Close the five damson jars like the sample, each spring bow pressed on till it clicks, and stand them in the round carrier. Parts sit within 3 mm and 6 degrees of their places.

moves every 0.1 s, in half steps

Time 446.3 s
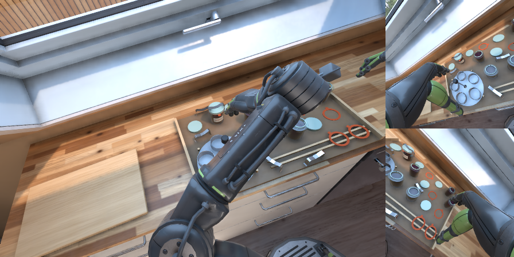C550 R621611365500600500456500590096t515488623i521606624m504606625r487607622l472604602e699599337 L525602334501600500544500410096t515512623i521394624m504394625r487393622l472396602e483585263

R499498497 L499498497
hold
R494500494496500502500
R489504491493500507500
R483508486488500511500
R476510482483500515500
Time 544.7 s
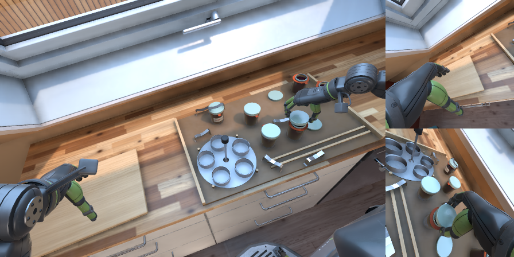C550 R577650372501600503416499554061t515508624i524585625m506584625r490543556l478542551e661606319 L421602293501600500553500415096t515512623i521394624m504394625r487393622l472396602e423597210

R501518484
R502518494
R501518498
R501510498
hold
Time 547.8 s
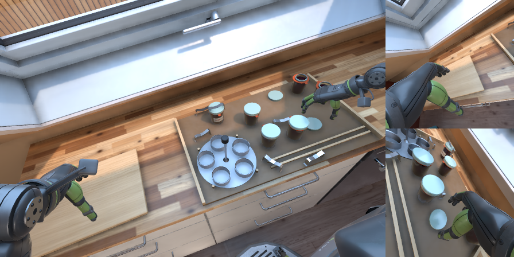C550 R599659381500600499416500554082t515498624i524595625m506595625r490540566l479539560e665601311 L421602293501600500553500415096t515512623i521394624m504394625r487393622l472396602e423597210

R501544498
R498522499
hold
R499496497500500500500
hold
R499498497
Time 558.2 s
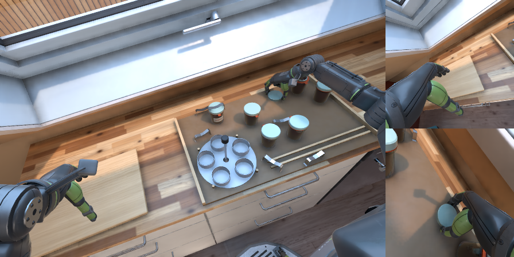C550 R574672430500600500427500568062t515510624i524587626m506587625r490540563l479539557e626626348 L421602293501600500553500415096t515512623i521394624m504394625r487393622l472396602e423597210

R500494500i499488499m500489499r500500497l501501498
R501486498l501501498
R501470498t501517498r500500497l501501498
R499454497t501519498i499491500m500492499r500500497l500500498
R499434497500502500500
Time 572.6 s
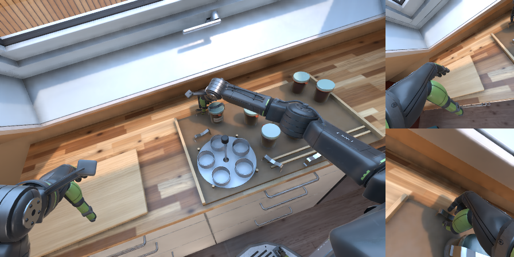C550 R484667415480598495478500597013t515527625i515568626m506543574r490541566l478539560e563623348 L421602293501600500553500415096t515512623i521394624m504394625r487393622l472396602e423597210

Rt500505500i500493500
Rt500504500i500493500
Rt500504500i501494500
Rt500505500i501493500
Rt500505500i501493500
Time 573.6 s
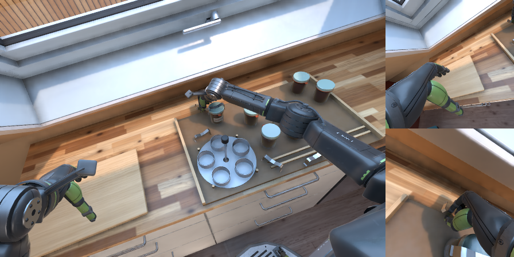C550 R484667415480598495478500597000t515539622i517551623m506543572r490540564l479539558e563623348 L421602293501600500553500415096t515512623i521394624m504394625r487393622l472396602e423597210

R504484498m500500497r500500497l501500498
R508470496t500502500i500498499m500500497l500500498
R514456493t500499501i500501501m500500497r500500497l500500498
R524436489m500500497l500500498e527474518
R529416485r500501498l500501499e536462519
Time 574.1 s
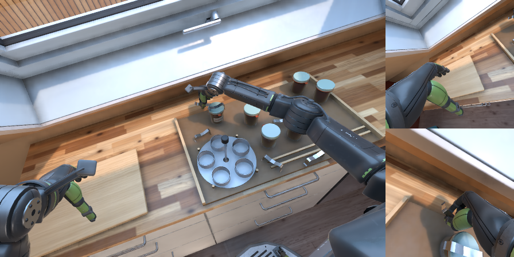C550 R486658414480598495478500597000t515538623i517552624m506544567r490540560l479539554e567619350 L421602293501600500553500415096t515512623i521394624m504394625r487393622l472396602e423597210

R542412484t500502499i500498499l500501499
R554424487t500504499i500497499
R571448494499500497500t501505499i501496499m500501499r499501499l500501499
R591468500501500496500t501506499i501495499m500501498r499501498l500501498
R603480503501500496500t501506498i501494498m500501498
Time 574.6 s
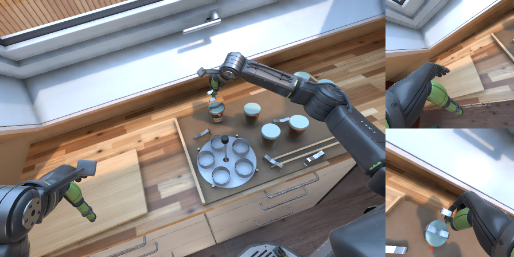C550 R503642412482598496478500597000t515539623i517551624m506544565r490542558l478541553e584614355 L421602293501600500553500415096t515512623i521394624m504394625r487393622l472396602e423597210

R609484505501500496500t501507497i501493497m500500498r500501498
R610486503499500494500m500500498
R610488503499500494500t501508497i501493497r500501499e584496496
R606498503502500494500e586496490
R606510503503500492500
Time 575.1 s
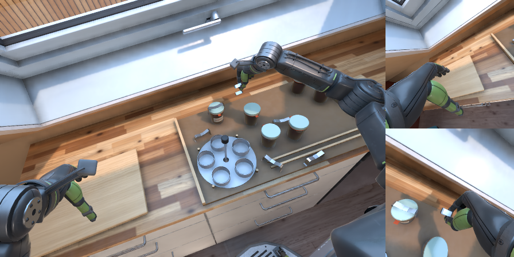C550 R532639413486599497478500598000t515539623i517550624m506545563r490543556l478541551e609615355 L421602293501600500553500415096t515512623i521394624m504394625r487393622l472396602e423597210

R601530499499500497500
R595550498498500503500
R577568496497500508500
R558580495498500511500
R536574493497500508500
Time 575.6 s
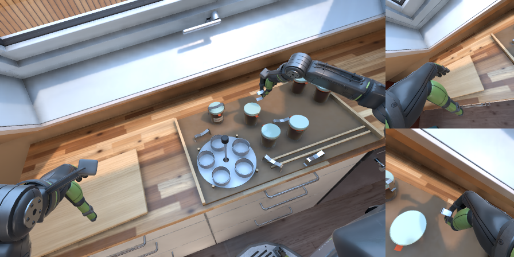C550 R554654412483598496478500598000t515539623i517550624m506545563r490543556l478541551e630620347 L421602293501600500553500415096t515512623i521394624m504394625r487393622l472396602e423597210

R520558494498500506500
R509534497
Rt501508498
Rl500501499
hold
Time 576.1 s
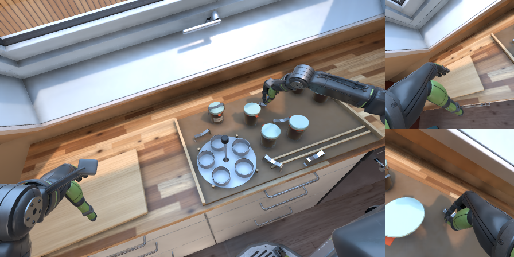C550 R557663412480598495478500598000t515540623i517550624m506545563r490543556l478542551e634623344 L421602293501600500553500415096t515512623i521394624m504394625r487393622l472396602e423597210

hold
Rt500501501i500501502m500499512r500497510l501497509
Rt500502501
R498500499t500499501i500500501
Rt500503498i500497498m500500504r500500502l500500502
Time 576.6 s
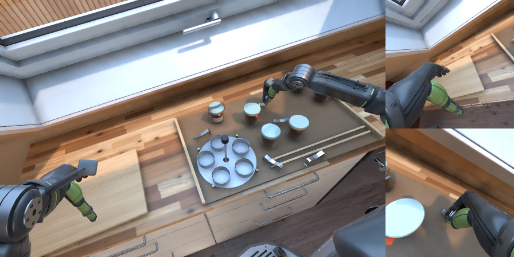C550 R557662412480598496478500598000t515538625i517552626m507543571r490540565l479539559e634623344 L421602293501600500553500415096t515512623i521394624m504394625r487393622l472396602e423597210

Rt501508497i501493497m500501500r500501498l500500498
Rt501511496i502491496m500500497r500500497l501500497
Rm500500497r500500497
Rt500511497m500500497r500500497l501501497
Rt501510497m500500497r500500497
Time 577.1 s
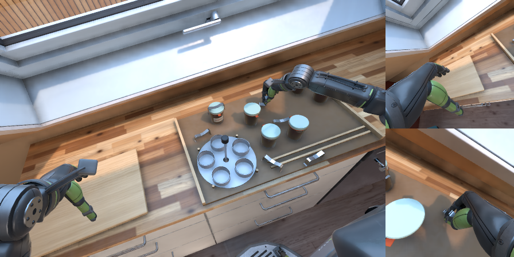C550 R556663412480598496478500598000t516540624i518550625m507544567r490540562l479539556e633623344 L421602293501600500553500415096t515512623i521394624m504394625r487393622l472396602e423597210

R501498498m500500497r500500497l500500498
R501496498t501510496i501491496m500500497r500500497l500500498
Rt500507498i500495498m500500497l500500498 L501498498
Rt500502499i499499499m500501499r500501498l500501498
Rm500500502r500502499l500501500
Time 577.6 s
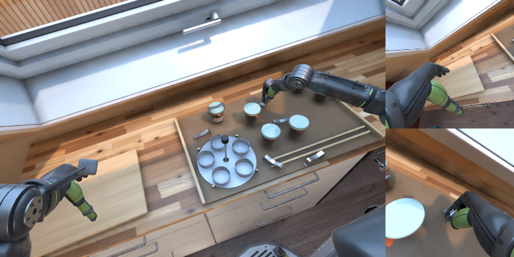C550 R556663412480598495478500598000t515540624i517551625m507544563r490540558l479540553e633623344 L421602293501600500553500415096t515512623i521394624m504394625r487393622l472396602e423597210

Rm500500503r500502501
R501480498m500500503r500501502l500500502
R499454497501500498500m500500502
R494424494502500497500m500500502
R485404490502500494500
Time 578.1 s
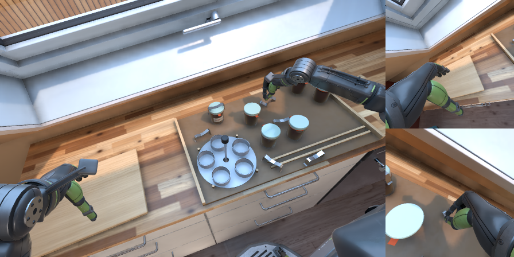C550 R556654412481598496478500598000t515540624i517552625m507544567r490542560l478541554e632621345 L421602293501600500553500415096t515512623i521394624m504394625r487393622l472396602e423597210

R470396480501500491500
R455400470501500491500
R437416458502500489500
R423436449503500485500e426466528
R415458444503500485500e419468525
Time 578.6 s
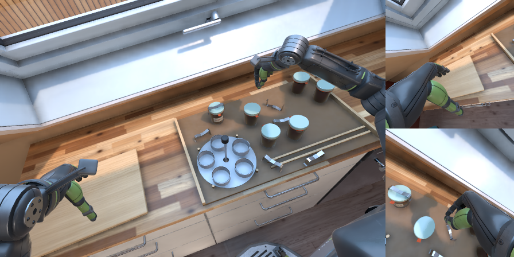C550 R543631403491600498478500598000t515540624i517552625m507544568r490542560l478541555e618613352 L421602293501600500553500415096t515512623i521394624m504394625r487393622l472396602e423597210

R410472443503500485500
R427488452502500489500
R448494466502500494500
R474498481501500496500
hold
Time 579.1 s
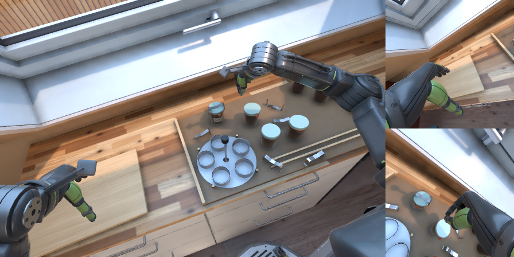C550 R526627393501600500478500598000t515540624i517552625m507544568r490542560l478541555e601609356 L421602293501600500553500415096t515512623i521394624m504394625r487393622l472396602e423597210

R504500498
hold
hold
R501498498
R506498502501498503500t500501500i500499500r500499501
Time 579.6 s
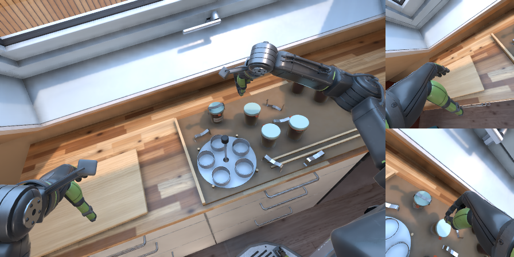C550 R526627393501600500478500598000t515540624i517552625m507544568r490542560l478541555e601609356 L421602293501600500553500415096t515512623i521394624m504394625r487393622l472396602e423597210

R525498509498492506500t500487503i499514504m500500502r500500502l500500501
R547498519498484511500t500466503i498536503m500499505r500499504l501498503
R570498529496476514500t500456500i499546500m500500506r500499505
R584498536493470517500t500465498l500499504
R587498538492468519500i500518497l500500502
